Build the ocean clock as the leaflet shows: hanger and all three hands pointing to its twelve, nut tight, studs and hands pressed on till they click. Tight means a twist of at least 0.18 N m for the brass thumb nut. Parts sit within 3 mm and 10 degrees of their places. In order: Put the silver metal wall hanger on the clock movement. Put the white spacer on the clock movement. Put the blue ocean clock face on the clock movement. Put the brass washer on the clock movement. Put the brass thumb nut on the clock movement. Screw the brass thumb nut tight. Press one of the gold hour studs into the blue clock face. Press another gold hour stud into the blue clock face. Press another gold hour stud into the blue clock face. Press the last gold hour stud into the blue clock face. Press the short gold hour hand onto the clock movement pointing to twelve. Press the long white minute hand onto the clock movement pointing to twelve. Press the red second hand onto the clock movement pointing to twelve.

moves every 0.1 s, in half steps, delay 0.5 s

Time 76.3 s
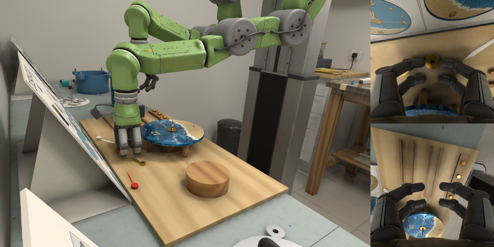C520 R460555472501600500572500570025t518479631i518520631m482520631r482480630e519507521 L461584411499600500461500592026t518522631i518480631m482483630r482517630e533503435

hold
hold
Lt501495498i500508497m500498502r500503502
R504500498t500501500m500499500 L502498500t501497499i500505498m500494503r500506503
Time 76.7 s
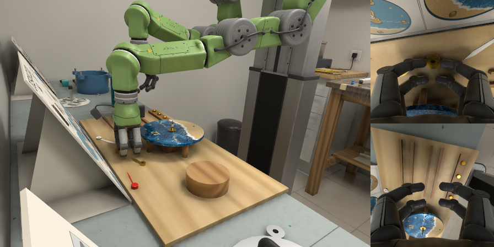C520 R460555472501600500572500570025t518479631i518520631m482520631r482480630e519507521 L461584411499600500461500592022t518520630i518482630m482490627r482510627e533503435

R513508485494504496500i500499500r500501500 L502494500t500498499r500506503
R524516467488508491500 L502490500i500505498
R533526450483510485500 L502484502
R541534438477512481500 L502478502
